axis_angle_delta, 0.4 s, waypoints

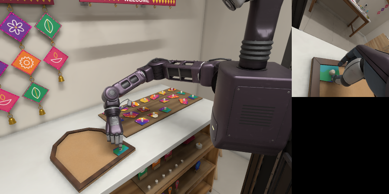R 454 -29 805, 0 2 -100, -48 87 2, 14, tips 13 21 105, 13 58 106, 6 36 62, -8 34 55, -18 33 50. Base. Camera 204 484 1255, 23 -88 -40, -97 -24 -3

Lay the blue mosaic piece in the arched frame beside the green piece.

position: 2.3 -0.9 2.5; rotation: 0.64 0.77 0.00 1.5; gripper: 1.4; thumb: 0.0 0.0 0.0; index: 0.0 0.0 0.0; middle: 0.0 0.0 0.0; ring: 0.0 0.0 -0.1; little: -0.1 0.0 -0.1
